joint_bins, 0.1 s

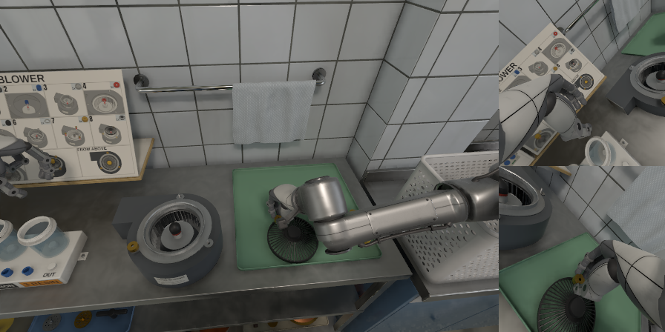R joints 56 58 -88 135 19 -69 85, 511 -126 97, 0 -1 -100, 94 33 -1, 17, tips 16 34 134, 26 67 135, 7 67 135, -11 46 61. L joints 37 107 -45 129 82 -38 26, 530 437 278, 0 0 -100, -94 34 0, 40, tips 14 -22 134, 25 -79 135, 7 -79 135, -11 -43 71. Torso joints 749. Base. Camera 137 -6 663, 72 -7 -69, -9 -100 0

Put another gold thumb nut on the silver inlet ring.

135 123 127 123 136 138 116 5 128 128 128 128 128 128 128 128 128 128 128 128 128 128 128 128 129 128 128 100 128 128 128 128 128 128 128 128 128 128 128 128 127 128 128 128
